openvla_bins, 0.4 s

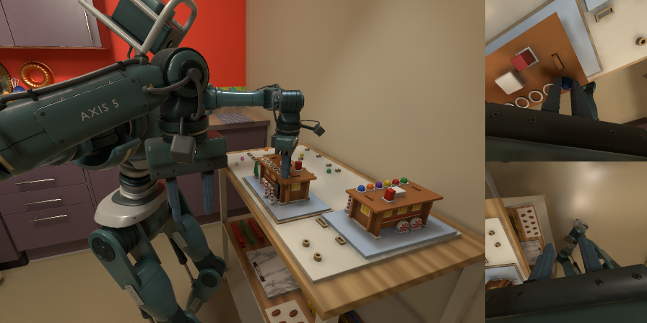R -82 78 399, 0 93 38, -91 16 -38, 40. L 130 31 740, 1 92 38, -36 36 -86, 16. Base. Camera 446, 0 -92 -38

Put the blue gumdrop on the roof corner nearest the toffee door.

128 128 128 128 128 128 93 128 128 128 128 128 128 73 128 128 128
